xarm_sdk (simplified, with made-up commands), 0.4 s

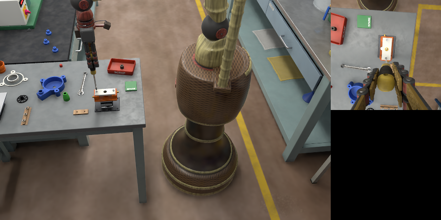R 549 280 1130, 1 0 -100, -32 95 0, 31. Base. Camera 140 1290 1974, 6 -67 -74, -99 -11 2
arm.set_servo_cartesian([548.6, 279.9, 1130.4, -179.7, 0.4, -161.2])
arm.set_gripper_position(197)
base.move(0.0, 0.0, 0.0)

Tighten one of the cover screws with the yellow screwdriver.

arm.set_servo_cartesian([552.9, 275.5, 1130.3, -179.0, 0.2, -102.9])
arm.set_gripper_position(0)
base.move(0.0, 0.1, 0.0)
